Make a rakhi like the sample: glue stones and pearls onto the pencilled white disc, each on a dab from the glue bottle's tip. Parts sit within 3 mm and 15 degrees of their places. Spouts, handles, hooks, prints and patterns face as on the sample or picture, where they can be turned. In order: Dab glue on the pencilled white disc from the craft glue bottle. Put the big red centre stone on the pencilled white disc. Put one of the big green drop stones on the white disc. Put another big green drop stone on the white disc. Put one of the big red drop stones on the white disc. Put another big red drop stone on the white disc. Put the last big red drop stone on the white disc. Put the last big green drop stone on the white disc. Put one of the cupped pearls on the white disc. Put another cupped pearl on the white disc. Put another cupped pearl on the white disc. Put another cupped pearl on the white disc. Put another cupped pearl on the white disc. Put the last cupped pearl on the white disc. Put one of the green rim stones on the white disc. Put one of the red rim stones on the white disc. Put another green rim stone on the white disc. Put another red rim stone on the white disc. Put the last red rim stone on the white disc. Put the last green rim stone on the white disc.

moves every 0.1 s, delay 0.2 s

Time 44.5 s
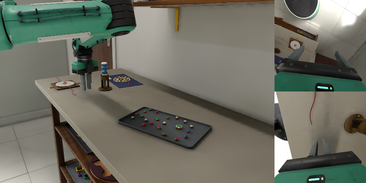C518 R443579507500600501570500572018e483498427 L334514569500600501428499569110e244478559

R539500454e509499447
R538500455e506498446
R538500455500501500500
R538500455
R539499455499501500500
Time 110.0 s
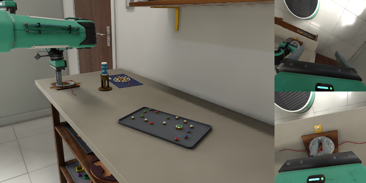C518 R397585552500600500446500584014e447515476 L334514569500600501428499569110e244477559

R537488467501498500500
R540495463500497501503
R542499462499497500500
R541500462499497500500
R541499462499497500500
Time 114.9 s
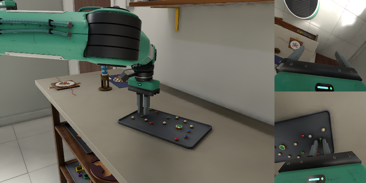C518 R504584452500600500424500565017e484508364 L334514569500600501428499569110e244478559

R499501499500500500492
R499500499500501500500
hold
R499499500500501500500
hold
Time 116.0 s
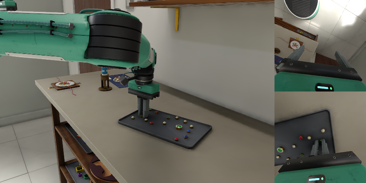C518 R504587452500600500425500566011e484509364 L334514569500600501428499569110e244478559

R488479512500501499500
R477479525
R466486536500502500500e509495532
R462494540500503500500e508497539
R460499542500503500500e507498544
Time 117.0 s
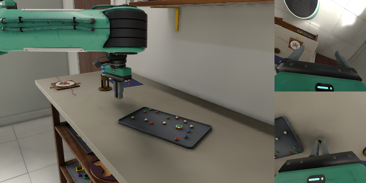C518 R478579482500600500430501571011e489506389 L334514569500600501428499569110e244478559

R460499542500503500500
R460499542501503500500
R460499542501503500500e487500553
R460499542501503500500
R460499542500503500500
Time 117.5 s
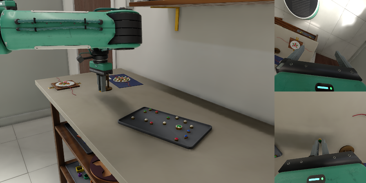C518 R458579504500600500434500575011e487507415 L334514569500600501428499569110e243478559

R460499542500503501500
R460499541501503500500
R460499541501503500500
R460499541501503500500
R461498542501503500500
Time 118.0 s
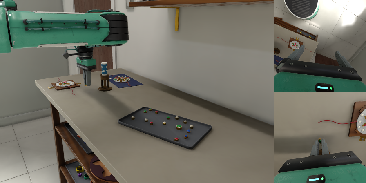C518 R437579527500600500438500579011e477508442 L334514569500600501428499569110e243478559

R460499542501503500500
R461499541501503500500
R463500539501504500500
R467500535501503500500
R476503525501503500500
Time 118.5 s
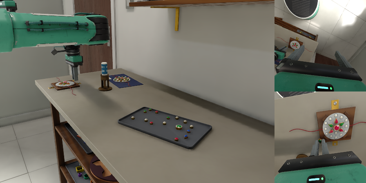C518 R419579548500600500443500582011e460510465 L334514569500600501428499569110e244478559

R486505514
R494507505501502500500
R499506501
R500504499
hold
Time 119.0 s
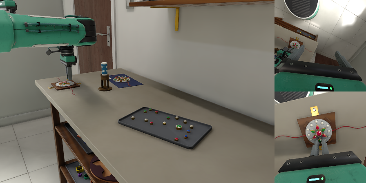C518 R408581560500600500447500585011e447513476 L334514569500600501428499569110e244477559

hold
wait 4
R501498498
hold
R500499498
hold
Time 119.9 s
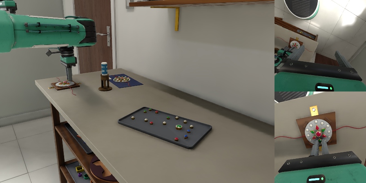C518 R408582560500600500447500585011e447513476 L334514569500600501428499569110e244478559

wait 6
R501501499500499500500
R501503499
R501505499
R500505499
R500504498
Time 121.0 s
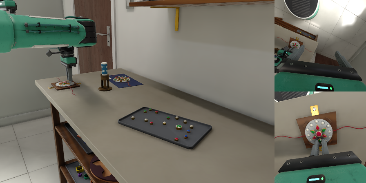C518 R409583560500600500446500584011e447514476 L334514569500600501428499569110e244478559

R500503498
R500502499
R500501499500500500503
hold
hold
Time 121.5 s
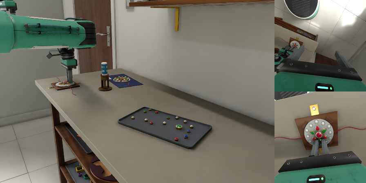C518 R409586560500600500446500584012e447515476 L334514569500600501428499569110e244477559

hold
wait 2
R501492498
R503485495
R513481483
R524484469
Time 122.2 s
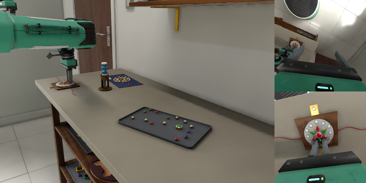C518 R409585560500600500446500584014e447515476 L334514569500600501428499569110e244478559

R533490459
R535496455500500500503e540492463
R536499454
R536500454
R537499454
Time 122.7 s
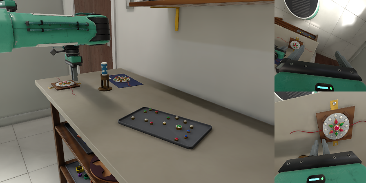C518 R420579545500600501446499584018e463510463 L334514569500600501428499569110e244478559

R537500453
R536500454
R536500454
R536499454
R536499453e518495451
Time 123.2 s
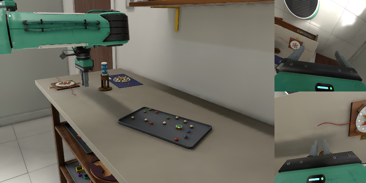C518 R437579523501600501446499584017e479508439 L334514569500600501428499569110e244478559

R536500454
R536500454
R536500454
R536499455
R536499455499501501500
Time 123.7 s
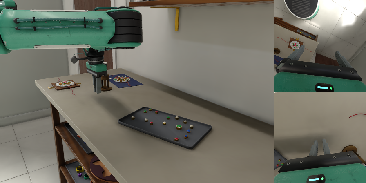C518 R455579500501600501446500584017e488506411 L334514569500600501428499569110e243478559

R536499454
R536500454e499498450
R536500454e496498451
R536499455e493499454
R535500456e492500456
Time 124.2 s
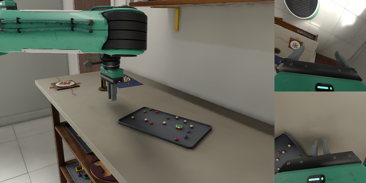C518 R475580473500600500447499585017e489506383 L334514569500600501428499569110e243478559

R532501459e491501462
R529503463e491502468
R520506475e494501479
R511508485
R504506494
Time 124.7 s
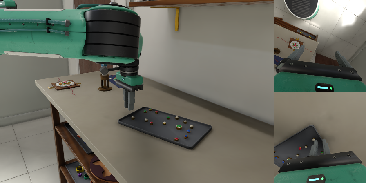C518 R492580451500600500447500585017e483506361 L334514569500600501428499569110e244478559

hold
hold
hold
hold
hold
R499500500
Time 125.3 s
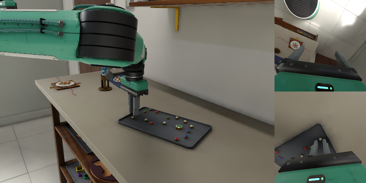C518 R495583447500600500447500585017e482507358 L334514569500600501428499569110e244478559

hold
R499499500
R499499500
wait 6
R499504499
R499509499
R500510499
R500507500
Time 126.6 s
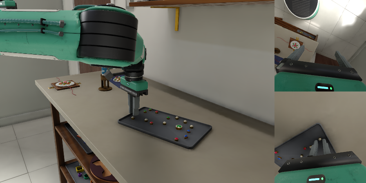C518 R495584448500600500447500585017e482507358 L334514569500600501428499569110e244478559

R499504500
R499501499500499500492
hold
R500499499500498500500
hold
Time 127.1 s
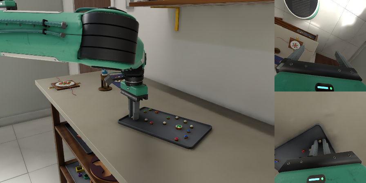C518 R495587448500600500446500584017e483508359 L334514569500600501428499569110e244478559

R499499500
hold
hold
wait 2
R500492499
R498484502
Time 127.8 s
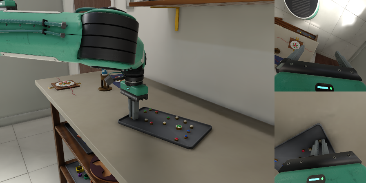C518 R495587448500600500445500583011e483508359 L334514569500600501428499569110e244478559

R488479514501499500500
R477481528500498500500
R468487539500496500500e512496539
R464494545500495500500e511497547
R463499546500494500500e510498551
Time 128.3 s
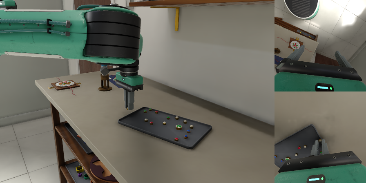C518 R489580456500600500443500582011e484507363 L334514569500600501428499569110e244478559

R463500545500494500500e508500553
R463499545501494500500e504500553
R462499546501494500500e502502555
R463499546500495500500e498502558
R464499546500495500500e495502558
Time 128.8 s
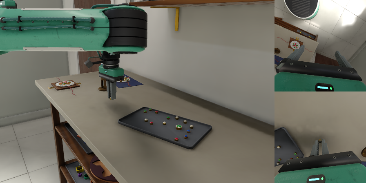C518 R471579480500600500435500576011e489505388 L334514569500600501428499569110e244477559

R464499546501494500500e492502556
R463499545501494500500e489502555
R463498545501494500500e485502556
R463499546500494500500
R464499545501495500500
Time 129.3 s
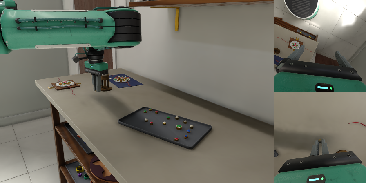C518 R452579505500600500428500569011e487506417 L334514569500600501428499569110e243478559

R463499545501495500500
R463499545501494500500
R463499546501494500500
R464499546501494500500
R464499546501494500500
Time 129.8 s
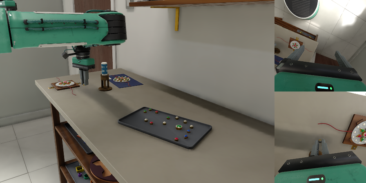C518 R434579530500600500421500561011e476508445 L334514569500600501428499569110e243478559

R464498545500494500500
R464498545501495500500
R466499543501495500500
R469501538501494499500
R478503527501494499500
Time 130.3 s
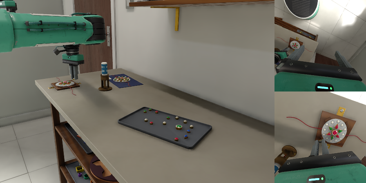C518 R415579555500600500415500553011e456510469 L334514569500600501428499569110e244478559

R487505517501495500500
R496507507
R500507501
hold
hold
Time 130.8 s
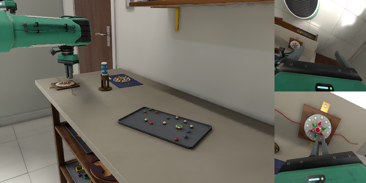C518 R407581566500600500412500547011e441513480 L334514569500600501428499569110e244478559

hold
R500499498
hold
hold
R500499499
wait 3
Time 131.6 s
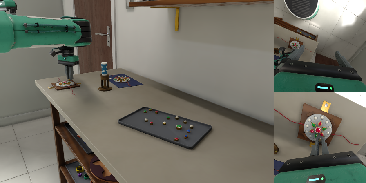C518 R407582566500600500412500547011e441514480 L334514569500600501428499569110e244478559

R500501498
R499503499
R500505499
R500504499
R500504498
R500504498
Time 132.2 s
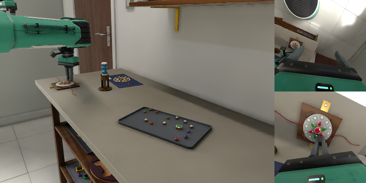C518 R407584566500600500411500547011e441515480 L334514569500600501428499569110e244478559

hold
R500500499500500500503
R500500499
hold
hold
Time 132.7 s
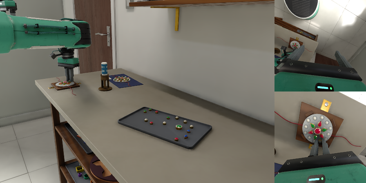C518 R407586566500600500412500547014e441516480 L334514569500600501428499569110e244478559

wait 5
R501499497
hold
hold
hold
R500492498
